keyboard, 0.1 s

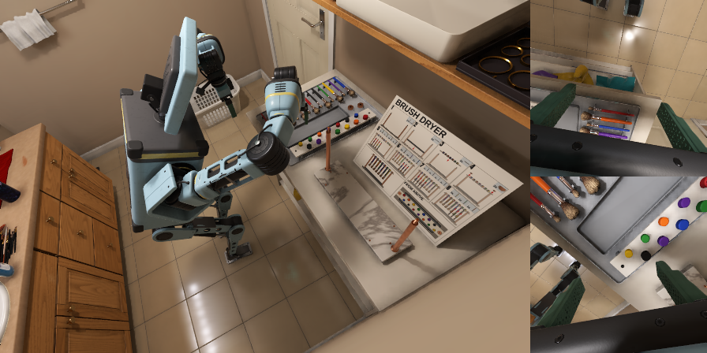R -36 738 733, 0 100 -1, 99 0 -10, 97. L -296 690 830, 0 100 0, -40 0 92, 110. Base. Camera 906, -17 82 54, 98 20 0

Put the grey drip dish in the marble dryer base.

R> d9 f12 w15 e10
